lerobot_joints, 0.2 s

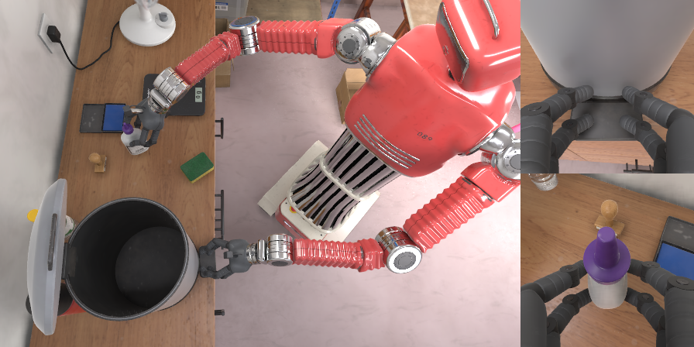R joints 26 59 -10 93 -137 71 -61, 594 -575 107, 58 -21 -78, -34 -94 0, 34, tips 18 -25 146, 18 25 146, -18 24 146, -18 -23 146. L joints 57 0 -62 61 -146 36 -76, 702 -154 43, 62 -56 -55, -67 -74 0, 30, tips 18 23 147, 18 -23 147, -18 -23 147, -18 23 147. Torso joints 414. Camera 731 -63 1065, -31 -15 -94, -67 73 11
{"right_j1.pos": 26.3, "right_j2.pos": 59.4, "right_j3.pos": -10.3, "right_j4.pos": 93.3, "right_j5.pos": -136.6, "right_j6.pos": 71.0, "right_j7.pos": -61.1, "right_grip.pos": 27, "right_thumb_x.pos": 18.4, "right_thumb_y.pos": -24.7, "right_thumb_z.pos": 146.5, "right_index_x.pos": 18.4, "right_index_y.pos": 25.3, "right_index_z.pos": 146.5, "right_middle_x.pos": -18.4, "right_middle_y.pos": 23.7, "right_middle_z.pos": 146.3, "right_ring_x.pos": -18.4, "right_ring_y.pos": -22.8, "right_ring_z.pos": 146.2, "left_j1.pos": 57.5, "left_j2.pos": 0.3, "left_j3.pos": -62.1, "left_j4.pos": 61.0, "left_j5.pos": -146.1, "left_j6.pos": 36.4, "left_j7.pos": -76.3, "left_grip.pos": 24, "left_thumb_x.pos": 18.4, "left_thumb_y.pos": 23.1, "left_thumb_z.pos": 147.1, "left_index_x.pos": 18.4, "left_index_y.pos": -22.9, "left_index_z.pos": 146.9, "left_middle_x.pos": -18.4, "left_middle_y.pos": -23.0, "left_middle_z.pos": 146.5, "left_ring_x.pos": -18.4, "left_ring_y.pos": 22.5, "left_ring_z.pos": 146.6, "t1.pos": 414.3}

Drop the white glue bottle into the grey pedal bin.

{"right_j1.pos": 28.5, "right_j2.pos": 60.7, "right_j3.pos": -10.1, "right_j4.pos": 94.1, "right_j5.pos": -134.8, "right_j6.pos": 73.5, "right_j7.pos": -61.4, "right_grip.pos": 15, "right_thumb_x.pos": 18.4, "right_thumb_y.pos": -7.7, "right_thumb_z.pos": 141.5, "right_index_x.pos": 18.4, "right_index_y.pos": 2.3, "right_index_z.pos": 138.5, "right_middle_x.pos": -18.4, "right_middle_y.pos": 1.7, "right_middle_z.pos": 138.3, "right_ring_x.pos": -18.4, "right_ring_y.pos": -0.9, "right_ring_z.pos": 138.2, "left_j1.pos": 57.3, "left_j2.pos": 0.0, "left_j3.pos": -62.3, "left_j4.pos": 60.0, "left_j5.pos": -145.9, "left_j6.pos": 36.3, "left_j7.pos": -76.5, "left_grip.pos": 24, "left_thumb_x.pos": 18.4, "left_thumb_y.pos": 23.3, "left_thumb_z.pos": 147.4, "left_index_x.pos": 18.4, "left_index_y.pos": -23.2, "left_index_z.pos": 147.0, "left_middle_x.pos": -18.4, "left_middle_y.pos": -23.2, "left_middle_z.pos": 147.0, "left_ring_x.pos": -18.4, "left_ring_y.pos": 25.4, "left_ring_z.pos": 147.6, "t1.pos": 414.0}
